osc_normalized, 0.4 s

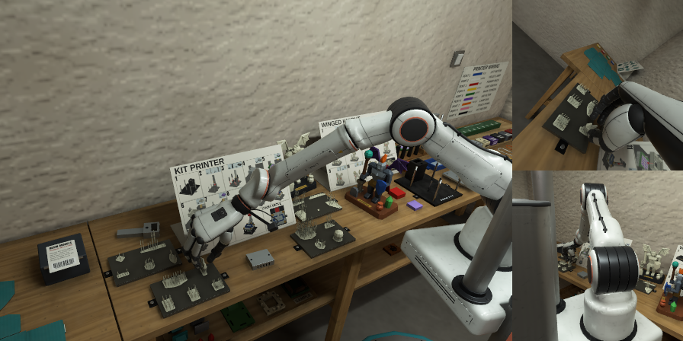R 271 779 66, 12 21 -97, -28 94 17, 21, tips 21 45 176, 33 88 178, 9 87 178, -14 57 94, -30 56 84. Base. Camera -536 864 853, 83 -23 -51, -23 -97 6

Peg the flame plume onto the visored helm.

[0.000, -0.005, -0.096, 0.000, 0.000, 0.000, 0.69, 0.000, 0.000, 0.000, 0.000, 0.000, 0.000, 0.000, 0.000, 0.000, 0.000, 0.000, 0.000, 0.000, 0.000, 0.000, 0.000, 0.000, 0.000]
